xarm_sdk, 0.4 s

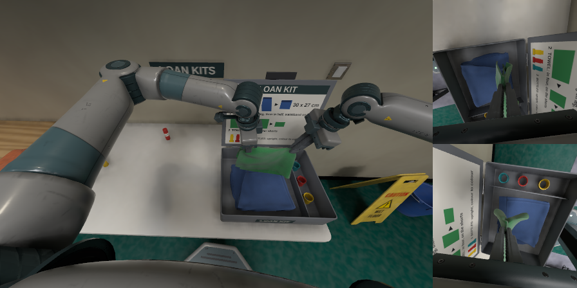R 533 -253 268, 16 22 -96, -98 -10 -18, 5. L 517 -75 268, 20 -18 -96, 98 10 19, 7. Base. Head 7 49. Camera 134 8 720, 65 8 -75, 12 -99 0
right.set_servo_cartesian([533.1, -253.4, 268.2, -169.4, 11.4, -82.2])
right.set_gripper_position(30)
left.set_servo_cartesian([516.6, -75.0, 267.7, 169.1, 11.2, 93.7])
left.set_gripper_position(43)
base.move(0.0, 0.0, 0.0)
head.move(6.9, 48.8)

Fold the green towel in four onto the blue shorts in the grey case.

right.set_servo_cartesian([545.7, -253.1, 228.3, -159.6, 10.9, -80.6])
right.set_gripper_position(0)
left.set_servo_cartesian([528.5, -75.4, 229.6, 159.4, 10.8, 91.9])
left.set_gripper_position(47)
base.move(0.0, -0.1, 0.0)
head.move(6.9, 48.7)
